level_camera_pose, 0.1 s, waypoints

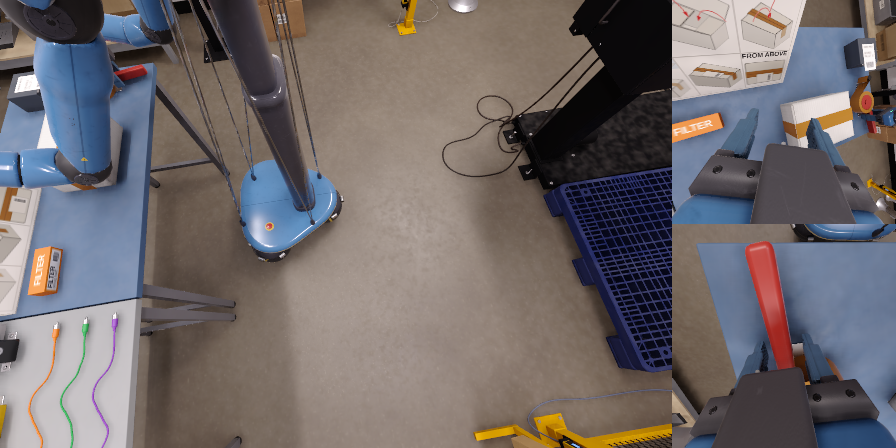R -887 819 906, -1 100 0, 34 0 -94, 50. L -939 554 328, -41 84 36, 23 -28 93, 70. Base. Camera 1692, -3 94 33, 100 4 0
R278705476499600500534500406050 L265638332459584536523472593070 B500500500

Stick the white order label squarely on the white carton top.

R278705476498600501534502406050 L265638332459584535524473593070 B500501500
